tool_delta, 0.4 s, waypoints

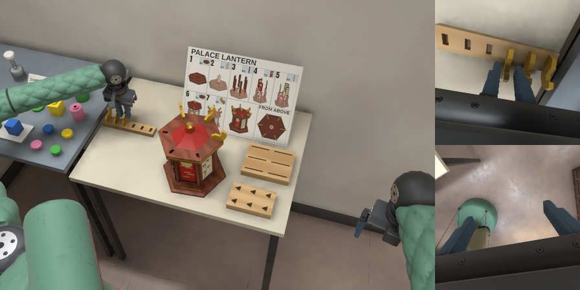R 363 896 435, 0 100 0, 87 0 -50, 110. L -375 1176 1115, 0 100 0, -95 0 30, 22. Base. Camera 1236, -1 78 63, 100 2 0

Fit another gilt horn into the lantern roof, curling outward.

R500500500500500500500 L500501525 B500500500
